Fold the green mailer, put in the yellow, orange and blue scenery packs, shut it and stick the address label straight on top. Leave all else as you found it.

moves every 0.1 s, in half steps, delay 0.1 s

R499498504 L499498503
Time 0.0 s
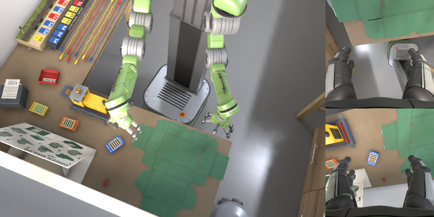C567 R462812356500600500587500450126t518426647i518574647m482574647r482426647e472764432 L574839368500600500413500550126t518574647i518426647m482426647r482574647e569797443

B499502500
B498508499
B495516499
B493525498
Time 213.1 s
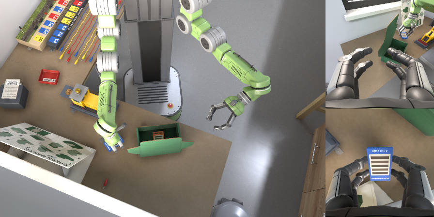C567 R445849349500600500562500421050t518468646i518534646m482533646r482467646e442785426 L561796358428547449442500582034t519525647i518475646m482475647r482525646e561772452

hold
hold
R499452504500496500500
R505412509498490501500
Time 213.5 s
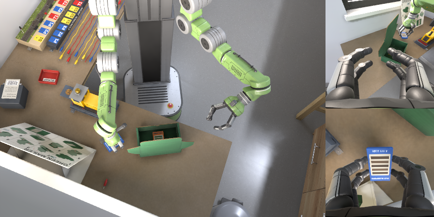C567 R445849349500600501562500421050t518468646i518534646m482533646r482467646e442785426 L561796358428547449442500582034t519525647i518475646m482475647r482525646e561772452

R521416518498474501500
R539452533499456503500
R554468538497444503500
R563468535494442502500
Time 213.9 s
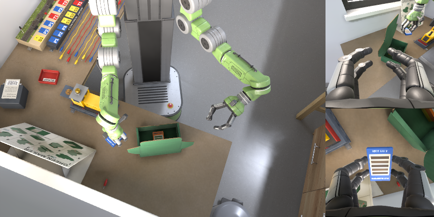C567 R449836352499600499574500433050t518468646i518534646m482533646r482467646e443781429 L561796358428547449442500582034t519525647i518475646m482475647r482525646e561772452

R565474521492442501500
R563488505490444502500
R564510488490444502500
R567524480491448499500
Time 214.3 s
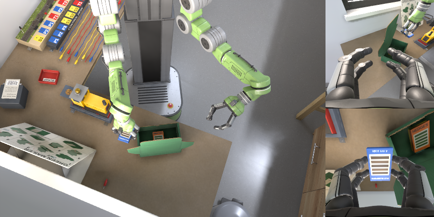C567 R464831356499600492596499474050t518468646i518534646m482533646r482467646e448782435 L562796358428547449442500582034t519525647i518475646m482475647r482525646e561772452

R585524488496456499500
R603516501500468500500
R614508510501476502500
R614510514503480501500
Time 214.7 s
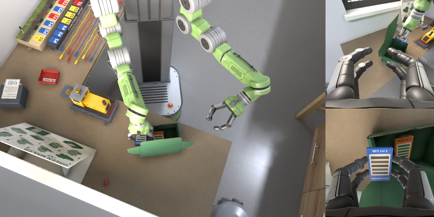C567 R482836353501599490600499502050t518468646i518534646m482533646r482467646e454785432 L561796358428547449442500582034t519525647i518475646m482475647r482525646e561772452

R596524512504482501500
R570542507504486501500
R537558502504492501500
R511562500506498500500
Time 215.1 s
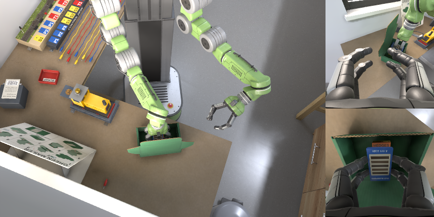C567 R501842355500600493599501514050t518468646i518534646m482533646r482467646e464783428 L562796358428547449442500582034t519525647i518475646m482475647r482525646e561772452

R497554499e503522486 Le501498497
R496540499502502499500
R496522501
R496506501500500500500
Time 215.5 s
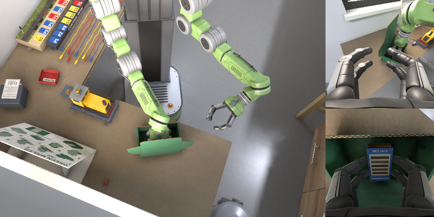C567 R502852355500600496599500514050t518468646i518534646m482533646r482467646e465787426 L561796358428547449442500582034t519525647i518475646m482475647r482525646e561772452

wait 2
Rt500508498i500486497m500487497r500512497
Rt500503499i500495499m500496499r500504499
R498498501t500499500i500501500m500501500r500499500
Rt500499500i500501500m500501500r500499500
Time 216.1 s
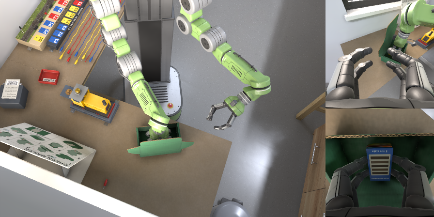C567 R501853355500600497599500514051t518467646i518534646m482534646r482466646e465787425 L562796358428547449442500582034t519525647i518475646m482475647r482525646e561772452

Rt500498500i500501500m500501500r500499500
Rt500498500i500502500m500502500r500498500
Rt500494500i500505500m500505500r500495500
Rt500493500i500507500m500507500r500493500
Ri500505500m500505500
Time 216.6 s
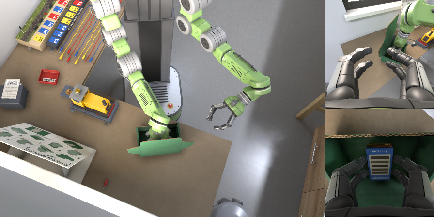C567 R501853354500600497599500514058t518463646i518538646m482537646r482463646e465787425 L562796358428547449442500582034t519525647i518475646m482475647r482525646e561772452

Ri500502500r500497500
hold
R497498503
R497492503
R498468505497500499500
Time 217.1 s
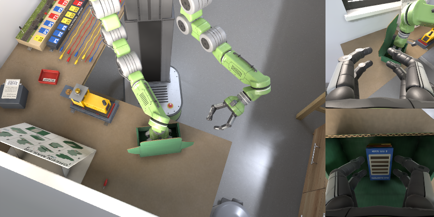C567 R502853354500600496599500514068t518458646i518542646m482542646r482458647e465787425 L562796358428547449442500582034t519525647i518475646m482475647r482525646e561772452

R496442506495502498500
R483422511490506491500 L497498503
R467416514488512483500
R444434520486520473500
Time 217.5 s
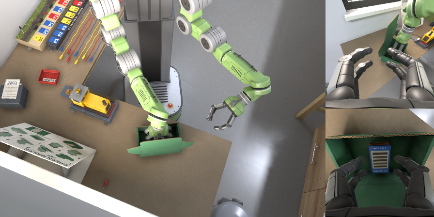C567 R501843355503600492599498512068t518458646i518542646m482542646r482458647e463785429 L562796358428547449442500582034t519525647i518475646m482475647r482525646e561772452

R427456522485528463500
R419472523487532458500
R418474521487532458500
R420474520487534458500
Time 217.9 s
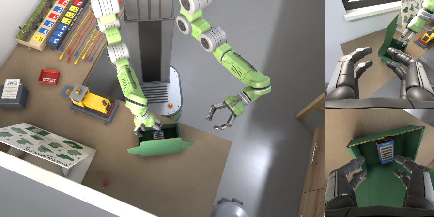C567 R488832359523595479597475496068t518458646i518542646m482542646r482458647e450790443 L561796358428547449442500582034t519525647i518475646m482475647r482525646e561772452

R423474517490534459500 L496500499500502500500
R429472504497536463500 L477500489499510498500
R442470487510540469500 L457502475499520498500
R457472464523540477500 L445502466499526498500
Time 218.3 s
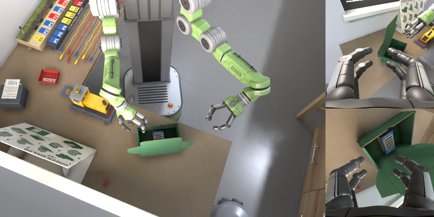C567 R473826361542584465582449476068t518458646i518542646m482542646r482458647e441794457 L560796357427547451445500583034t519525647i518475646m482475647r482525646e561772451

R471474449536536483500 L445502465499526498500
R479472442542532487500 L445502466499526498500
R483472442543532489500 L444502469499526498500
R486472443543532489500 L443500472499526496500
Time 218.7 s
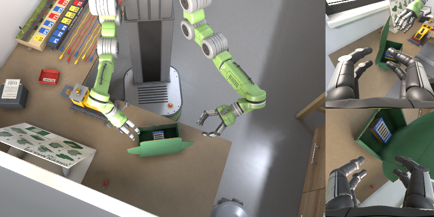C567 R467821352546585472564447445068t518458646i518542646m482542646r482458647e439786445 L549797350419548465461501592034t519525647i518475646m482475647r482525646e562769440

R486472443541532490500 L445500471499526496500
R484470444541532490500 L444500469499526496500
R483472442543532489500 L447502470499524498500
R485472442543532489500 L466500482499516498500
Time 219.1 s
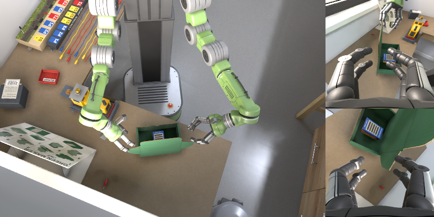C567 R464816340548587488545464418068t518458646i518542646m482542646r482458647e437772424 L537797344415550481479502598034t519525647i518475646m482475647r482525646e561765428

R485470442541532490500
R487470447537530491500
R488472453533526492500
R490478465524522496500 L500498506
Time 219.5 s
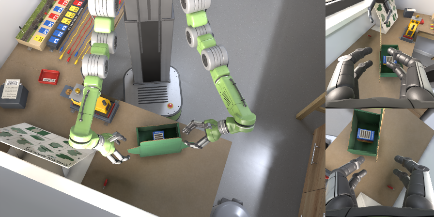C567 R461811328554584504524490403068t518458646i518542646m482542646r482458647e434757404 L533798341415550487487502599034t519525647i518475646m482475647r482525646e560764423

R494486483512512498500
R499496498502504499500e498492488 Le502560493
R501496502
hold
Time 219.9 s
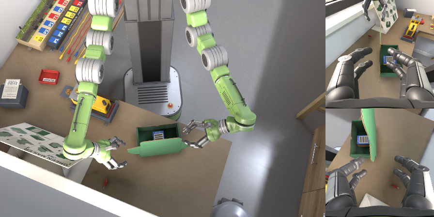C567 R460808324557582509514501401068t518458646i518542646m482542646r482458647e432750396 L533797341415550487486502599034t519525647i518475646m482475647r482525646e560768423

hold
hold
hold
hold
R501498508
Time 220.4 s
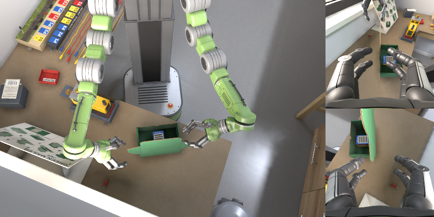C567 R460808323557582508514500401068t518458646i518542646m482542646r482458647e432750396 L533798342414550487486502599034t519525647i518475646m482475647r482525646e560772423

hold
hold
hold
Rt500502500i500498500m500498500r500502500 L482508502t500498500i500502500m500503500r500499501
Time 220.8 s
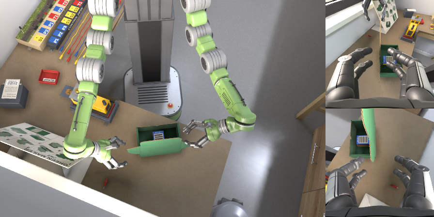C567 R460808324557582508514500401068t518458646i518542646m482542646r482458647e432750396 L533798342414550487486502599034t519525647i518475646m482475647r482525646e560772423

Rt500508500i500492500m500492500r500508500 L465518502498500501500t500495500i500505500m500506500r500496501
Rt500512500i500488500m500488500r500512500 L458522502t500495500
Rt500512500i500488500m500488500r500512500 L461520499t500495500i500505500m500506500r500494500
Rt500501500i500498500m500498500r500502500 L463520498t500495500i500505500r500494500
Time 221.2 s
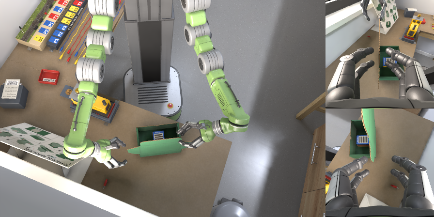C567 R460808324557582508514500401050t518467646i518533646m482533647r482467647e432750396 L526801341414550487486503599025t519520647i518479646m482480647r482521647e557775424

Rt500507499i500489498m500489498r500511498 L468518499t500497499i500503499m500504498r500496498
Rt500504500i500496500m500496500r500504500 L479510501t500492498i500511497m500512496r500488496
Ri500496500m500496500r500504500 Lt500499500i500501500m500501500r500499500
Rt500504499i500494499m500494499r500506499 L499498503t500501501
